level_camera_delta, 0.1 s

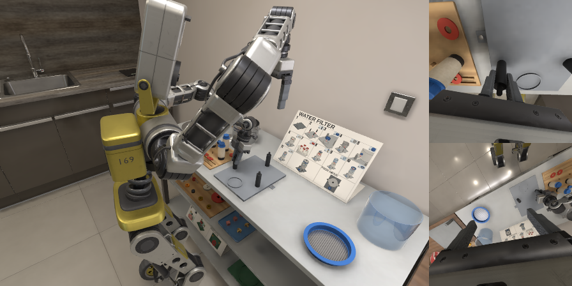R 172 253 679, 0 100 0, -40 0 92, 110. L 125 701 971, -24 97 -10, 39 0 -92, 23. Base. Camera 767, 1 53 85, 100 -3 0

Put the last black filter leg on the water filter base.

R500500500 L500508500500500500477 B500500500
